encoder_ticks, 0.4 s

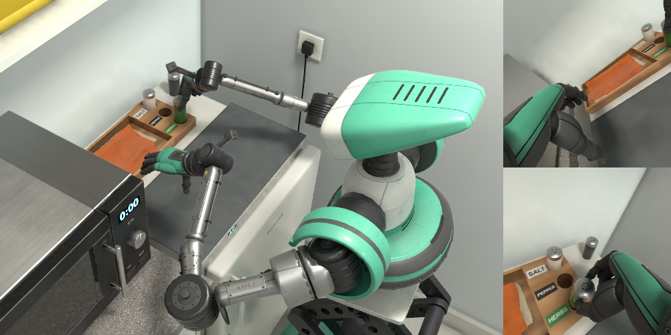R joints 62 25 -39 77 13 -89 89, 691 -241 954, 31 19 -93, 51 -86 0, 21, tips 15 21 124, 16 68 125, 7 45 63, -10 43 56, -22 42 51. L joints 73 41 -64 121 32 -85 64, 530 72 1006, 24 -2 -97, -97 7 -24, 92, tips 15 7 125, 21 -100 125, 4 -100 125, -13 -101 122, -27 -99 105. Torso joints 247. Base. Camera -111 995 2211, 29 -63 -72, -89 -46 5
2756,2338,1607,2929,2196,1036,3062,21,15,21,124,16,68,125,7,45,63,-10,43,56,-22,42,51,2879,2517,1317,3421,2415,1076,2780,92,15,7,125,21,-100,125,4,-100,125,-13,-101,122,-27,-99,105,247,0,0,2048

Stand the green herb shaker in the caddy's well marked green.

2743,2338,1605,2927,2190,1048,3068,6,16,36,121,17,53,121,7,45,63,-10,43,55,-22,42,50,2878,2517,1317,3421,2415,1076,2780,92,15,6,124,21,-100,125,4,-101,125,-12,-101,122,-28,-100,104,247,0,0,2048
